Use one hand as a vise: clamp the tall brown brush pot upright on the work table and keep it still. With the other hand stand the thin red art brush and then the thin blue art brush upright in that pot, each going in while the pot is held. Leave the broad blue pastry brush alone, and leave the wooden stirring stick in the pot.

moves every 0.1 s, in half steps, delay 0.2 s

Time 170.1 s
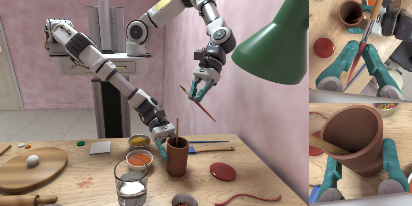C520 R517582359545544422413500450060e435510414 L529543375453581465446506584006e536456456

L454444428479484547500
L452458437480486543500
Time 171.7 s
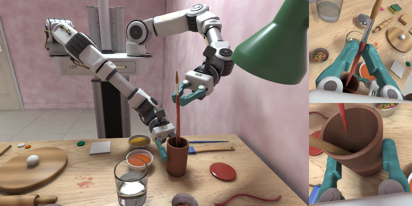C520 R517582359545544422413500450060e435510414 L514537350430539440433491573006e544480451

L500560500506500496500
L500558500506500496500
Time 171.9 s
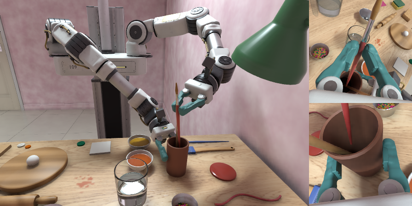C520 R517582359545544422413500450060e435510414 L514543350430541441433490573006e544483450

L500554502506500496500
L500546502
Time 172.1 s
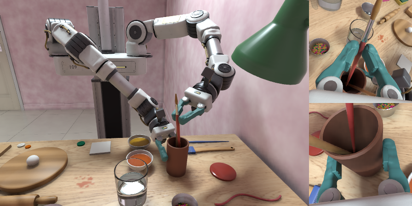C520 R517582359545544422413500450060e435510414 L514550350430543442433489573006e544486448

L500534502504500498500
L498522502502500498515
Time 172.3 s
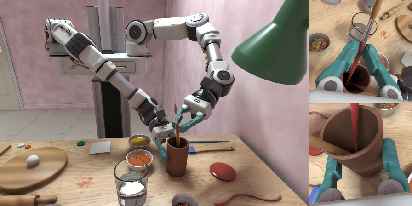C520 R517582359545544422413500450060e435510414 L515555350431544443433489573006e544489446

L498510502
hold
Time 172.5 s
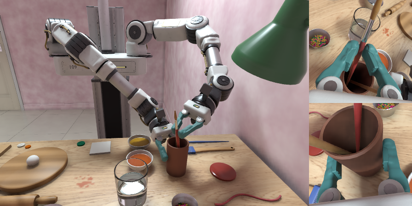C520 R517582359545544422413500450060e435510414 L515558350431545444433488573006e543491445

hold
hold
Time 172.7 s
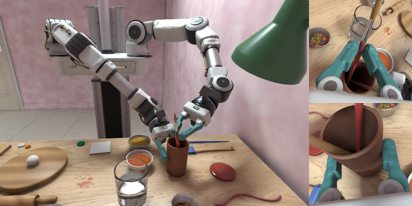C520 R517582359545544422413500450060e435510414 L515559350431546444433489573006e543492445

hold
hold
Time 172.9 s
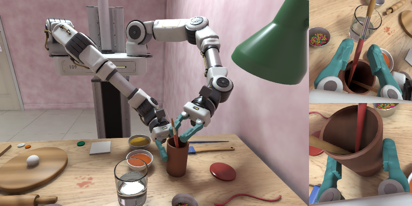C520 R517582359545544422413500450060e435510414 L515560350431546444433489573021e543492445

hold
L511484511
L525468525
L542454542
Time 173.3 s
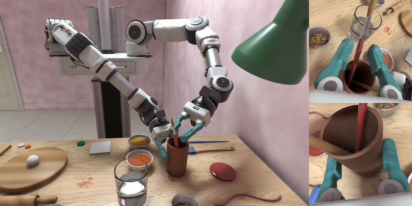C520 R517582359545544422413500450060e435510414 L515560350431546444433489573021e543492445

L549452551
L549466561502502496500
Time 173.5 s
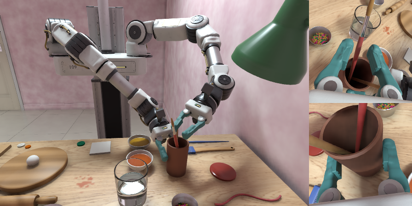C520 R517582359545544422413500450060e435510414 L517557352431546443432489573021e544490447

L542486564503506488500
L529508556507510478500e497458518
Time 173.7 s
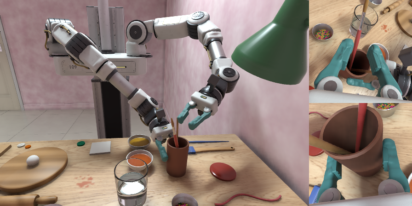C520 R517582359545544422413500450060e435510415 L522552357432546443432489573021e545486452

L519522547508514467500
L512532541510518457500
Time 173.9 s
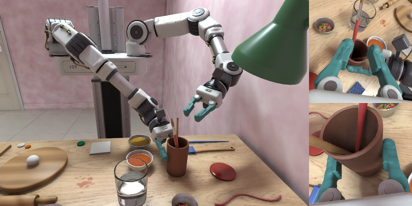C520 R517582359545544422413500450060e435510415 L526551363432549445433490573021e546482456

L512538543513520451500
L512542543515522449500
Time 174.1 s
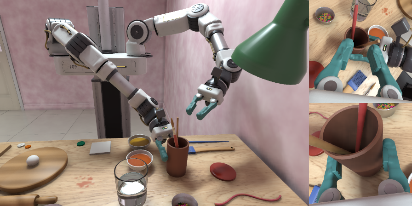C520 R517582359545544422413500450060e435510415 L529553368436557449435495576021e545478457

L512544543517522449500
L514546543517522449500
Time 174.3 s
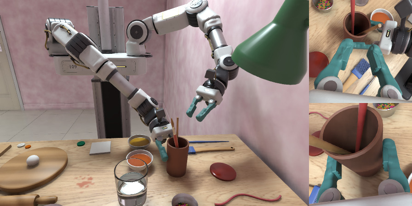C520 R517582359545544422413500450060e435510415 L530557372443569455440502580021e544473455

L514546543519522449500
L515548545521524449500
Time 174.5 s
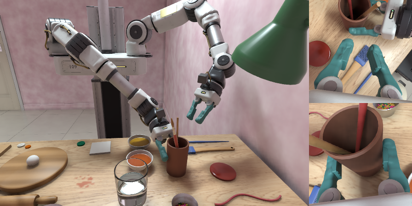C520 R517582359545544422413500450060e435510415 L531561376452580463447507585021e541468453

L517550545521524451500
L517552545521526451500
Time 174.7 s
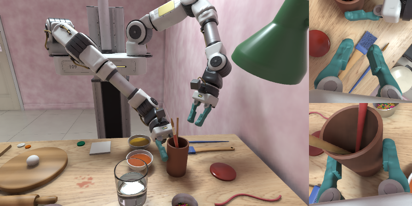C520 R517582359545544422413500450060e435510415 L533566380464589472455510589021e538464449

L517552545521526453500
L516550543522526457500
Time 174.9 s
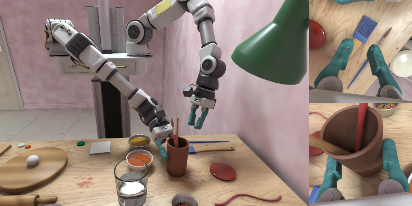C520 R517582359545544422413500450060e435510415 L535571385477595481464510593021e533461443

L516548537520524463500
L512546531516518469500
